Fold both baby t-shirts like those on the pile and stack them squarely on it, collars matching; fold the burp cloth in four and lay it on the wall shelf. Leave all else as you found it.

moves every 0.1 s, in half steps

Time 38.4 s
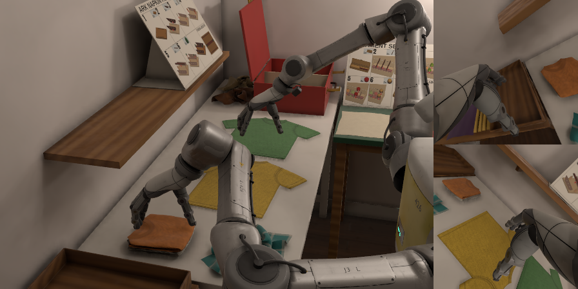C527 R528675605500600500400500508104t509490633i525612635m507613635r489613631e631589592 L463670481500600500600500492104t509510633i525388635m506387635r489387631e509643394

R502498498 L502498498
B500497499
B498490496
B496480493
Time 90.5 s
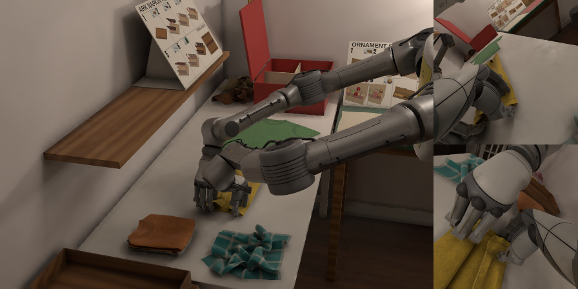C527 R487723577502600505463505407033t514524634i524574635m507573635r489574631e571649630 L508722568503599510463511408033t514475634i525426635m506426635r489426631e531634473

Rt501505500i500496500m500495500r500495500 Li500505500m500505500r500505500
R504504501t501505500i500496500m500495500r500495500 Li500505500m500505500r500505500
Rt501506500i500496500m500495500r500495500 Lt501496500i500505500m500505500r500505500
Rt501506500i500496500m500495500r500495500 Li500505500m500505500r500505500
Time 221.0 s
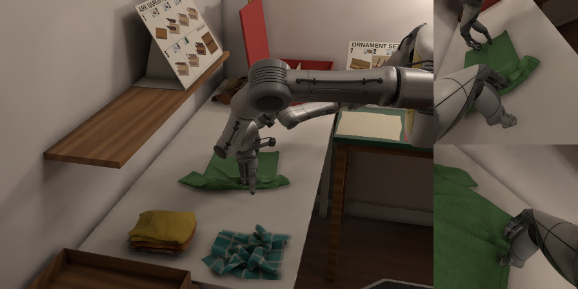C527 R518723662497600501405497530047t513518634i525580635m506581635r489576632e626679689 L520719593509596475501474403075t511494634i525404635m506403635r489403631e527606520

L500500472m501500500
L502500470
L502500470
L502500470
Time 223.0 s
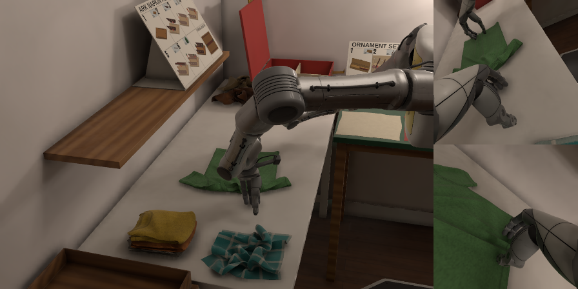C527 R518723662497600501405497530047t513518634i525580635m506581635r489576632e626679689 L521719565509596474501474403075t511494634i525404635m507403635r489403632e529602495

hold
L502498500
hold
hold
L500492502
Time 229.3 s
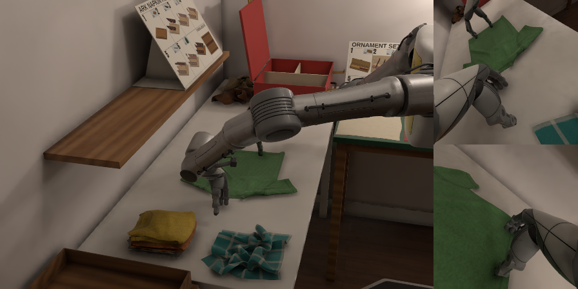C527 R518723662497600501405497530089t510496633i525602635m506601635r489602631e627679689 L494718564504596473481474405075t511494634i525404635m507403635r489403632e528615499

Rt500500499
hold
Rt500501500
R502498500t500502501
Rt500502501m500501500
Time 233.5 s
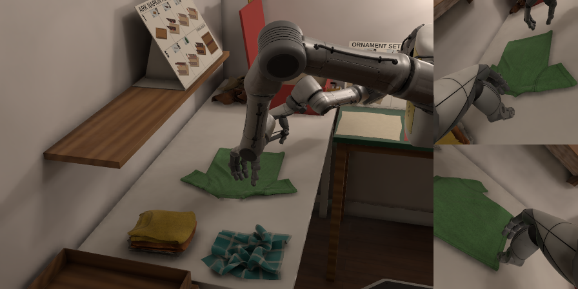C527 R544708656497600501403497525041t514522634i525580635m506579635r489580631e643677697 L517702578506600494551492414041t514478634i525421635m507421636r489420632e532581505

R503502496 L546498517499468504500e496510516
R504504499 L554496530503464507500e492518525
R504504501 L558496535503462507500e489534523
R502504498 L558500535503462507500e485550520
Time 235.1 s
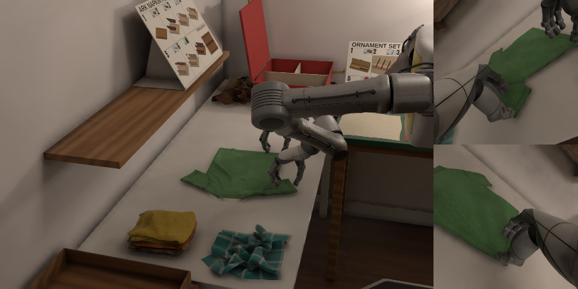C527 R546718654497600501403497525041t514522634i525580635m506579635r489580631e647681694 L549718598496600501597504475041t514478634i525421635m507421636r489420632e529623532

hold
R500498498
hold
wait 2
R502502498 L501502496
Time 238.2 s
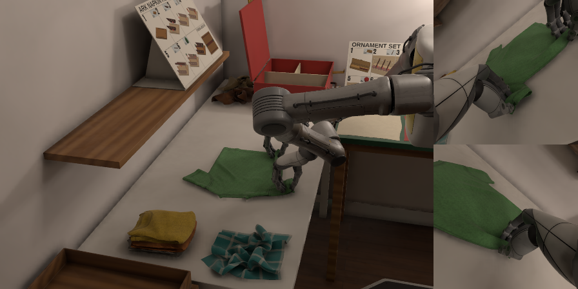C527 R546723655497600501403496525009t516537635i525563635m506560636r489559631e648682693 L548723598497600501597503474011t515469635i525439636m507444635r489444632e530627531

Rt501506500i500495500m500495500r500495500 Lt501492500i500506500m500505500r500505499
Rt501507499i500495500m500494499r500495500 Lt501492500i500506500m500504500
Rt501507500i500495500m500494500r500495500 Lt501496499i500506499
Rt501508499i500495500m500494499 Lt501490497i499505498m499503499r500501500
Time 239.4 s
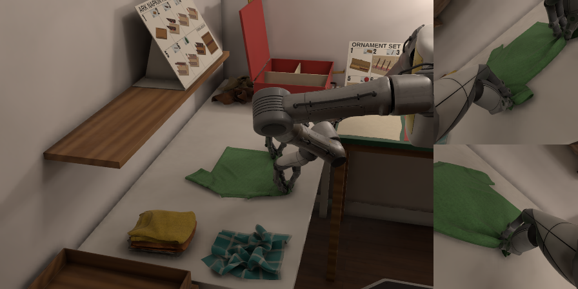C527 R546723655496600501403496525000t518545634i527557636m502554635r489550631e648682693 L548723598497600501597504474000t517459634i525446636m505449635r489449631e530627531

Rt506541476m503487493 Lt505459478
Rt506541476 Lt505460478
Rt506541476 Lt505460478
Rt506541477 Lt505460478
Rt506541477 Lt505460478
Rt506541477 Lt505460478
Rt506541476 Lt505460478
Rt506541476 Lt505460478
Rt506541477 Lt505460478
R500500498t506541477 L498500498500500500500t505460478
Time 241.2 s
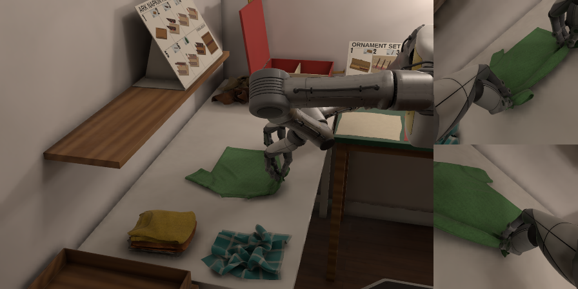C527 R545719655507600498405507530000t518545634i527557636m506555636r489551631e642681694 L541711600507600497595493470000t517459634i525446636m505449635r489449631e528612526

R494490501496502483500t506541476 L460472510496500485500t505460478
R494492501496500483500t506541476 L458478512494500483500t505460478e501460496
R492494501494500483500t506541476 L456480514494500483500t505460478e502460502
R492496503494500483500t506541476 L454486514494500483500t505460478e503468508
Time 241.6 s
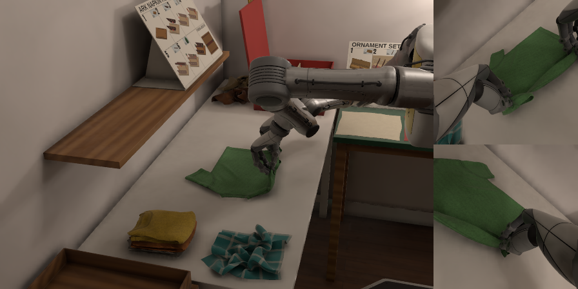C527 R544718655518598494407519530000t518545634i527557636m506555636r489551631e636678694 L533707602519598494593480470000t517459634i525446636m505449635r489449631e528604525

R492496503494500483500t506541476 L454494514494500483500t505460478
R494498501495500481500t506541476 L454502514494500483500t505460478
R494498499495500481500t506541476 L454508514494500483500t505460478
R492500499495500481500t506541476 L456514512494500483500t505460478
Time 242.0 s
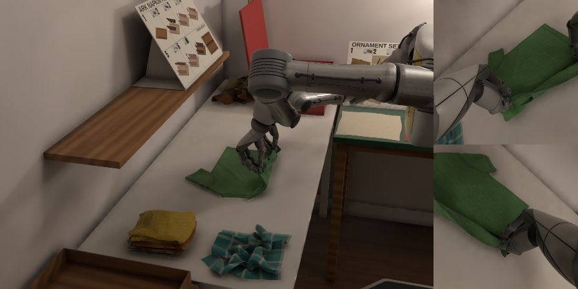C527 R543718656531595490410533529000t518546634i527557636m506555636r489551631e629675694 L524707605531594489590467471000t517459634i525446635m505449635r489449631e528601528

R492502501495500481500t506541476 L458518512495500481500t505460478
R492502503495500481500t506541476 L462522511495498481500t505460478
R494504501495500481500t506541476 L464528511494498483500t505460478e505532535
R494506501494500483500t506541476 L469534508494500483500t505460478e505542533
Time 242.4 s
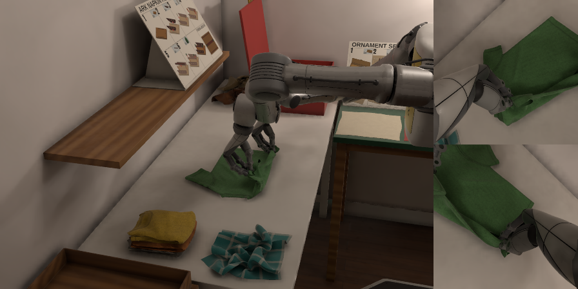C527 R542718656542590487415544527000t518546634i527557636m506555636r489551631e622673692 L517711608543589486585455473000t517459634i525446635m505449635r489449631e529605533

R494508501494500483500t506541476 L473538506494500483500t505460478e507550535
R494508501494500485500t506541476 L477536505496500487500t505460478
R496508499496500487500t506541476 L485530504497500490500t505460478
Rt506541476 L494518501499500494500t505460478
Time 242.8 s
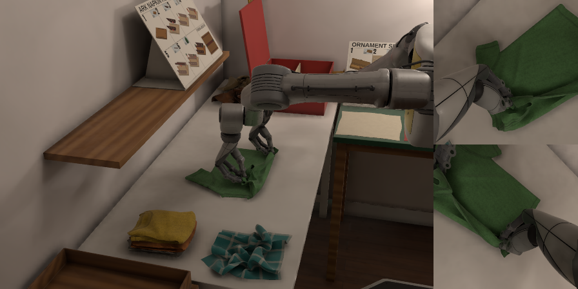C527 R541720657554583483421556525000t518546634i527557636m506555636r489551631e617672690 L511719609554583483579443475000t517459634i525447635m505449635r489449631e530614539

R501498496500500498500t506541476 L500508498t505460478
Rt506541476 Lt505460478
Rt506541476 Lt505460478
Rt506541476 L500498498t505460478
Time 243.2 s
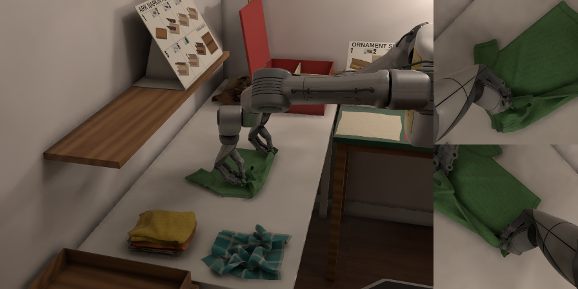C527 R541720656554582483422557525000t518546634i527557636m506555636r489551631e617672690 L511720609555582483578443475000t517459634i525447635m505449635r489449631e530616540

R500500500500500498500t506541476 L501498496t505460478
R498500500t506541476 L503498494t505460478
R494498501499500496500t506541476 L504496488t505460478
R492498501499500496500t506541476 L504496484t505460478
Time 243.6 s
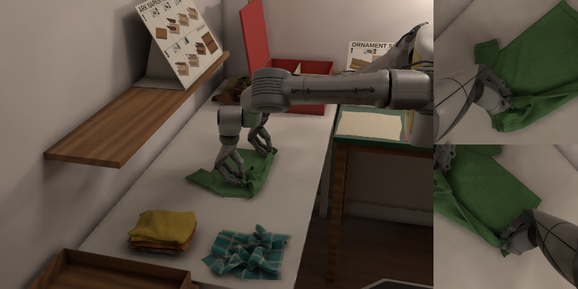C527 R540721657556581482423559525000t518546634i527557636m506555636r489551631e616671689 L511720609555582483578443475000t517459634i525447635m505449635r489449631e530615539

R492498501499500494500t506541476 L502496484t505460478
R494498501t506541476 L502496486t505460478
R496498501498500498500t506541476 L503496490t505460478
R498498498t506541476 Lt505460478
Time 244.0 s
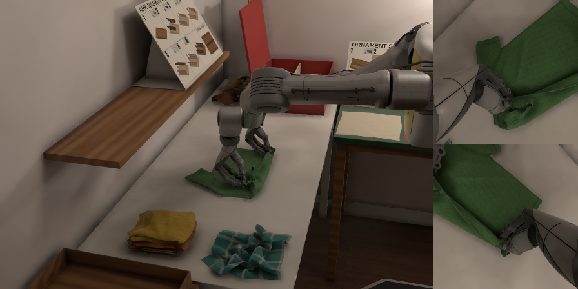C527 R538721657558579481425561524000t518546634i527557636m506555636r489551631e613670688 L511720606555582483578443475000t517459634i525447635m505449635r489449631e529614536

R500498498500500500500t506541476 Lt505460478
Rt506541476 Lt505460478
Rt506541476 Lt505460478
R500496498502500502500t505539478i493477489m499487493r500501500 L501498496501500504500t505462480i494522489m500511493r500499500
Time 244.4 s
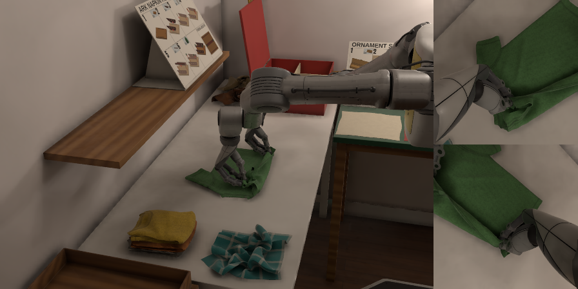C527 R538721657558579481425561524000t518546634i527557636m506555636r489551631e613670688 L511720606554582483578443475000t517459634i525447635m505449635r489449631e529614536

R498496498504500513500t502522488i496489494m500497496r500509501 L498496498504500513500t502477490i497509495m501500497r500491501
R496494499507500523500t498494498i498509499m501513500r500522502 L496494499507500521500t499503499i500488500m501488499r500478502
R496494501508500527500t496479500i499518500m501523501r500523500 L496494499508500525500t497518501i500479501m500477501r500477500e499478496
R493494503510500528500t496475501i499520500m500520500r500514499 L494496499508500525500t496522501i500480500m500480500
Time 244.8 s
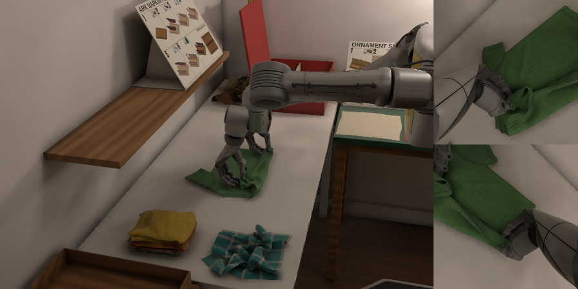C527 R536720658545588486416548527022t516534634i525571636m507573636r489573632e617672690 L509719607541590487586457473021t516468634i525431636m507431635r489427632e529611535

R492496501508500525500i499513500r500508499 L492496501508500525500t497516501i500485500m500484501r500492499
R490496501508500527500t499494500 L492500501508500525500t499505500i500494499m500494500
R490498501508500527500e525508508 L490500501509500523500r500498500
R490498503510500528500i500499500m500499500 L490500501509500523500t500499500
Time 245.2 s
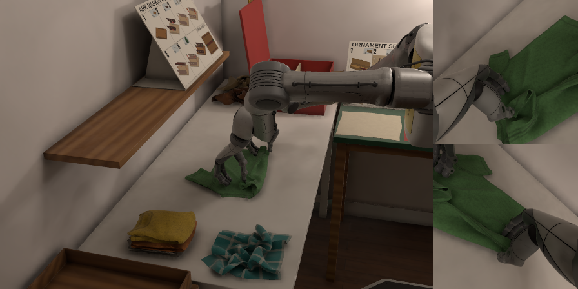C527 R533720659528596492409529529040t514523634i524579635m506579635r489578632e623674692 L506719608525597492592474471040t514477634i525422635m507422635r489422631e528610532

R489500505508500527500 L488498502509500523500
R488500502508500525500 L485498504509500523500
R487500504509500523500 L483500506507500519500
R486498502507500521500 L483500504506500517500
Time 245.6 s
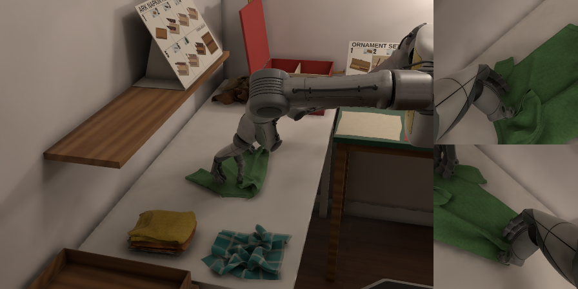C527 R530720660510599497405511530039t514523634i525578635m506578635r489578632e628677692 L502719609510599497595490470039t514477634i525422635m507422635r489421631e528614530

R485500504504500517500 L481498505506500515500
R483500504502500512500 L481498503505500511500e501510504
R483498504503500508500 L481498503503500508500
R483498504503500507500 L479498505503500508500
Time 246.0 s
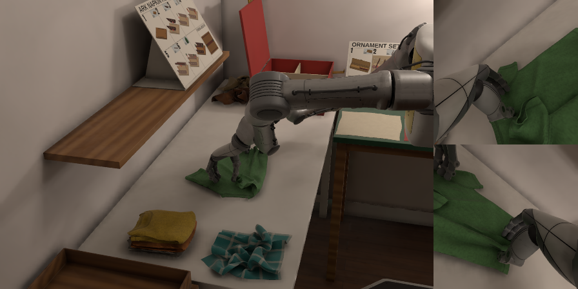C527 R526720661502600499405503530039t514523634i525578635m506578635r489578632e630678691 L498719610502600499595498470039t514477634i525422635m507422635r489421631e528616530

R483498504503500507500 L481498505
R483498504 L479496505
R485496504 L479496505502500502500
R487496504 L479496505
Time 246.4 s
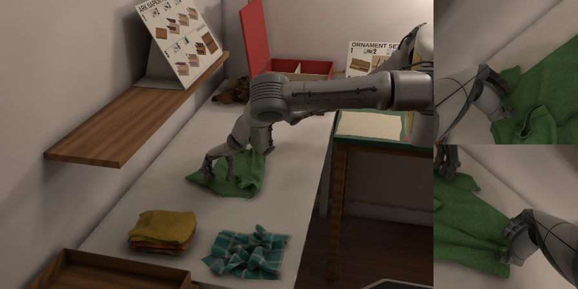C527 R522720662500600500405500530039t514523634i525578635m506578635r489578632e628678690 L493719612500600500595500470039t514477634i525422635m507422635r489421631e528617531

R488496502 L479496505
R490496503 L481496505
hold
L498498500
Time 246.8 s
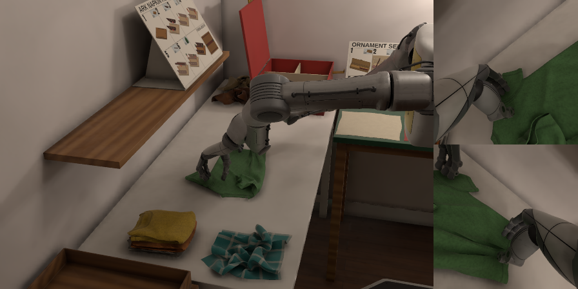C527 R520720663500600500405500530039t514523634i525578635m506578635r489578632e626677690 L490719613500600500595500470039t514477634i525422635m507422635r489421631e529618532

hold
hold
R494488499 L493490503
R483478504 L480480509e502490516
R469466508e465480501 L465470517e504482527
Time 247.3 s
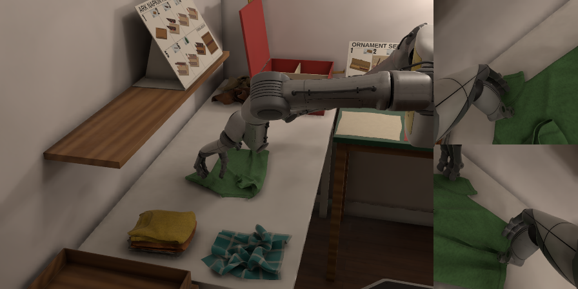C527 R518718663500600500405500530039t514523634i525578635m506578635r489578632e625677690 L488717614500600500595500470039t514477634i525422635m507422635r489421631e529617533

R460464514e458472500 L452466521
R447462517 L444466524
R445472516 L444474522
R452478513 L453480517
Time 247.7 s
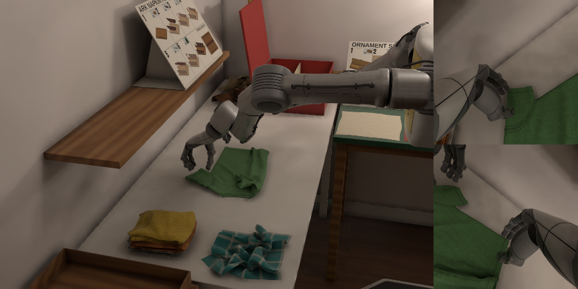C527 R507711667501600500405501530039t514523634i525578635m506578635r489578632e616671689 L475711620500600500595500470039t514477634i525422635m507422635r489421631e530614539

R464486509 L468488512
R483492504 L485494506
hold
hold
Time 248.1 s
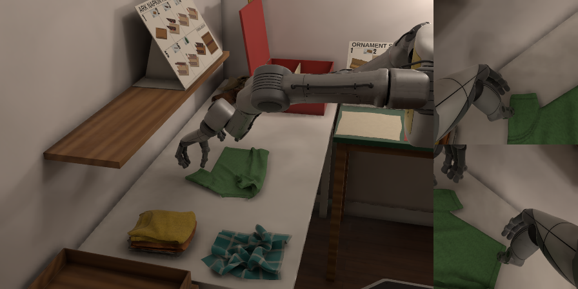C527 R503710668500600500405500530039t514523634i525578635m506578635r489578632e612669688 L472710621500600500595500470039t514477634i525422635m507422635r489421631e531615542

R502498498 L503498496
R500498498
hold
R503496496t500499500i500501500m500501500r500501500 L509496495t501496500i500503500m500504500r500504500
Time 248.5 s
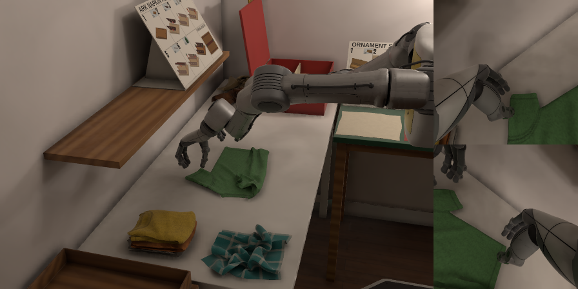C527 R503710668500600500405500530039t514523634i525578635m506578635r489578632e612669688 L472710621500600500595500470039t514477634i525422635m507422635r489422631e531615542

R509496495 L520492491t501494500i500504500m500505500r500505500
R515496494500500498500m500501500 L533488484i500504500m500505500r500505500e494486487
R521496493 L546486478502500502500t501495500i500504500m500505500r500505500e491480477
R523494493498500498500 L554484475501500504500i500504500m500504500e492478471
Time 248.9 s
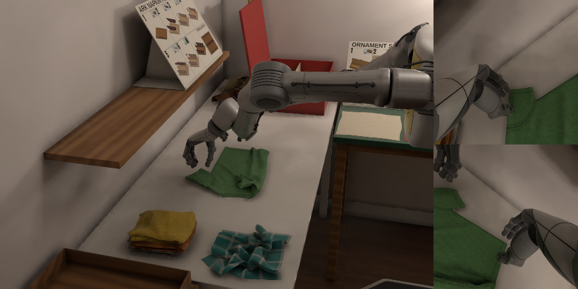C527 R506710667501600500405501530040t514522634i525579635m506579635r489579632e613670689 L479708618498600501595502470026t515470634i525427635m507429635r489428631e530612538

R523494493 L556484474i500504500
R523496493500500498500 L558488476500500502500t500494498m500502499
R523500491500500498500 L560494476502500502500t500499500i499500500m500501500
R522498491499500496500e502504500 L558496476502500502500i500501500e497494477
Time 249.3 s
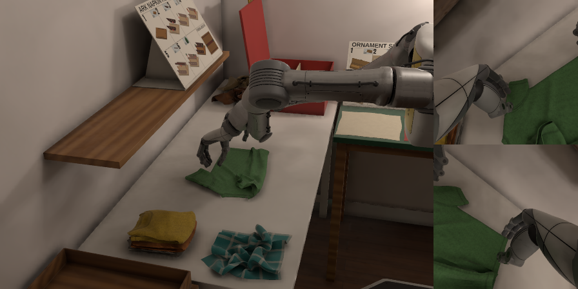C527 R511710666502600500405502530041t514522634i525579635m506579635r489579632e616670690 L491706614495600502595505470020t516467634i525430635m507431635r489430631e528609530

R522498491e505498507 L558498476500500502500m500499500e498494484
R521498493e505498507 L560498478500500502500t500501500e498498488
R521500495500498498500 L562502479500500502500e496504483
R521502495499500496500 L560504476502500502500e498506486
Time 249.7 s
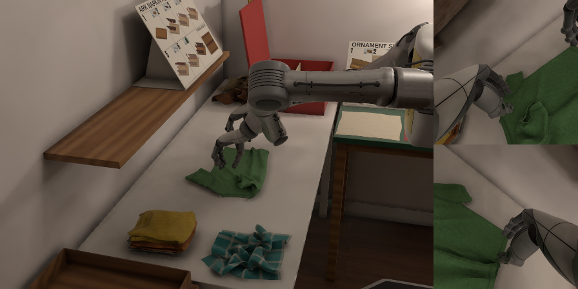C527 R515710665504600499405504530041t514522634i525579635m506579635r489579632e619671692 L503706609493600502595508470022t515468634i525431635m507430635r489430631e528608526

R519502493 L558504478502500502500e501508494
R519506493498500498500 L558506478499500504500
R519508493 L559508480499500504500
R519516493500500498500 L555518482
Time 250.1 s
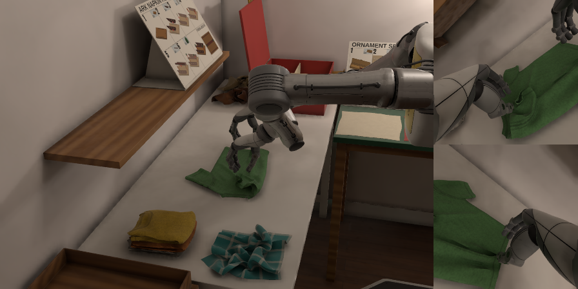C527 R519712664506600498405506530041t514522634i525579635m506579635r489579632e621671692 L515708605490599503595511470022t515468634i525431635m507430635r489430631e527610524

R517522494500500498500 L542532486e501528506
R511530494 L528546490500500500500e503538510
R507538497 L515554494e503548507
R502538498 L507550495e503542505
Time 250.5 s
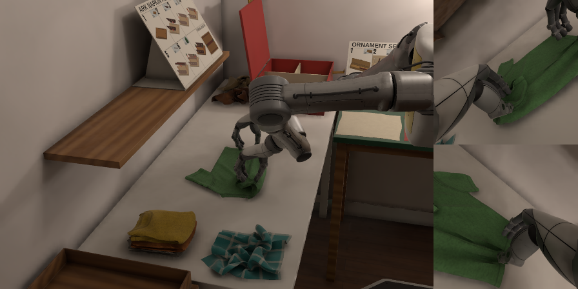C527 R521719664507600498405507530041t514522634i525579635m506579635r489579632e623674691 L519718604490599503595511470022t515468634i525431635m507430635r489430631e528617525

R502532498 L503542496e503534505
R502518498 L500524498e503522507
L502510498
hold
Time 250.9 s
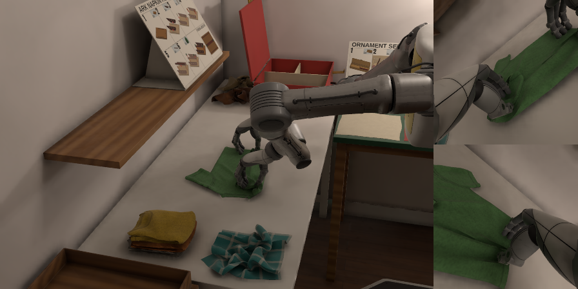C527 R521722663506600498405507530041t514522634i525579635m506579635r489579632e624676690 L520722604490599503595510470021t516468634i525431635m507430635r489430631e528622526

hold
hold
R504500499t500497500i501504500m500503500r500503499 L498500500t499505500i500496500m500497500r500497500
R507500497t499494500i501508500m500507500r500507499 L494500501t498510500i500493500m500493500r500493500
R509498495t499491500i501513500m500510500r500510500 L492500501t498514500i500490500m500490500r500490500
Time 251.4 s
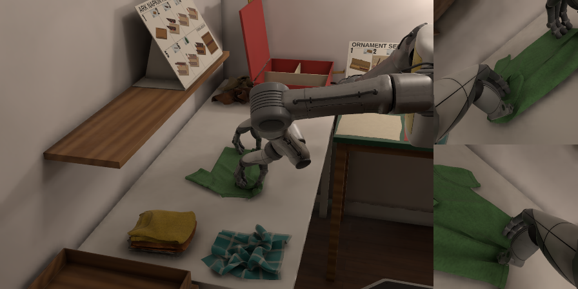C527 R521722663506600498405507530046t514520634i525582635m506582635r489583631e625676690 L519722604490599503595510470027t515471634i525427635m507427635r489427631e528622526

R509498495t498490500i500516499m500513500r500511500 L494500501500500498500t497518500i500489500m500489500r500489500
R508500497t498489500i500518499m500515500r500511500 L494500499t497520499i500489500m500489500r500489500
R508500497502500502500t498489500i499518499m500517500r500510500 L494500499t497522499i500489500m500490500r500489500
R508500497t498491499i499515498m500516499r500509500 L494500499t497521498i500489500m500490500r500489500
